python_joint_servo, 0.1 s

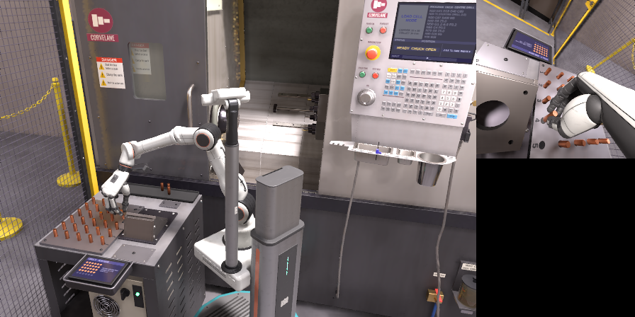R joints -30 19 93 14 71 -106, 494 378 926, 2 -10 -99, -19 98 -10, 5, tips 22 53 176, 34 80 178, 9 79 178, -14 61 79, -31 60 72. Torso joints 411. Base. Camera -1005 972 1863, 68 -61 -40, -66 -75 1
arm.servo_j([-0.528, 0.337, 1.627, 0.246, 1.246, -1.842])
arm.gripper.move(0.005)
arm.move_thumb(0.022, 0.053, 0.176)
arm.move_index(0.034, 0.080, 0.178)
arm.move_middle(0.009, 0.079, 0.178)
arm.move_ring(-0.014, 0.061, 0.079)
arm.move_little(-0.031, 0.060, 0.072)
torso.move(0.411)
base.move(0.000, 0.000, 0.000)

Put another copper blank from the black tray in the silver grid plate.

arm.servo_j([-0.523, 0.345, 1.651, 0.280, 1.214, -1.864])
arm.gripper.move(0.000)
arm.move_thumb(0.023, 0.065, 0.172)
arm.move_index(0.032, 0.073, 0.176)
arm.move_middle(0.009, 0.073, 0.175)
arm.move_ring(-0.014, 0.062, 0.079)
